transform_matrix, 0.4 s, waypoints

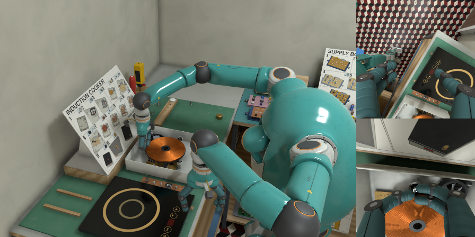R 584 -152 56, 0 -5 -100, -7 -100 5, 1, tips 0 -11 130, 12 9 131, -12 5 129. L 341 292 198, -1 0 -100, 98 18 -1, 78, tips 0 48 146, 12 -47 147, -12 -47 147. Base. Camera 366 1004 976, 5 -83 -55, -100 -7 1
right matrix: 0.997 -0.074 0.004 0.584 -0.074 -0.996 -0.048 -0.152 0.008 0.047 -0.999 0.056; gripper: 0.001; thumb: 0.000 -0.011 0.130; index: 0.012 0.009 0.131; middle: -0.012 0.005 0.129
left matrix: -0.183 0.983 -0.013 0.341 0.983 0.183 -0.002 0.292 0.000 -0.014 -1.000 0.198; gripper: 0.078; thumb: 0.000 0.048 0.146; index: 0.012 -0.047 0.147; middle: -0.012 -0.047 0.147
base: 0.000 0.000 0.000

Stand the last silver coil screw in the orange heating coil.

right matrix: 0.997 -0.078 0.006 0.584 -0.078 -0.996 -0.051 -0.152 0.010 0.050 -0.999 0.056; gripper: 0.015; thumb: 0.000 -0.017 0.130; index: 0.012 0.016 0.131; middle: -0.012 0.014 0.130
left matrix: -0.185 0.983 -0.015 0.341 0.983 0.185 -0.001 0.292 0.002 -0.014 -1.000 0.198; thumb: 0.000 0.049 0.146; middle: -0.012 -0.048 0.147
